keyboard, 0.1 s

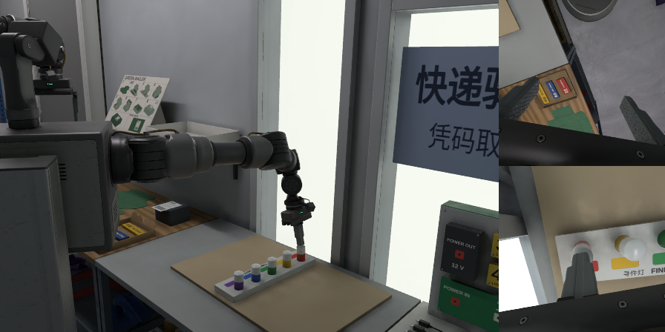R 181 635 1398, 16 98 -15, -69 0 -72, 0. L -600 196 1338, 0 100 0, -98 0 -19, 110. Base. Camera 737, 0 25 97, 100 0 0

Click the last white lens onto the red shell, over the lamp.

R> f5
